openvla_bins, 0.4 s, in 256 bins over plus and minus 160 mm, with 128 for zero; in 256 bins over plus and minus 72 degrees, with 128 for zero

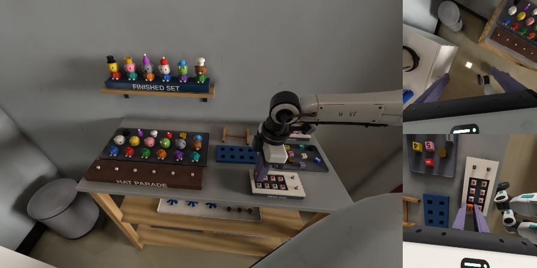R 189 133 563, 0 74 67, -9 67 -74, 20. L -475 47 253, 0 74 67, 88 -32 36, 128. Base. Head -29 42. Camera 517, 0 -74 -67

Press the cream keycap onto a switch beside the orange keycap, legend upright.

129 118 120 128 127 127 46 128 128 128 128 128 128 255 128 128 128 128 128
